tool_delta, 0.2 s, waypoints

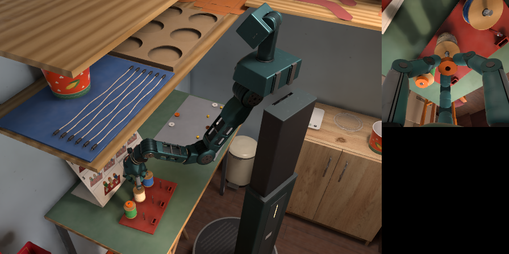R -234 1208 988, -1 100 0, 99 1 -17, 25, tips 0 -17 152, 19 11 151, -20 11 152. Base. Camera 2223, 1 66 75, 100 -1 0

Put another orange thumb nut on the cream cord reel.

R500500516500500500485t500510495i487495494m515491493 B500500500
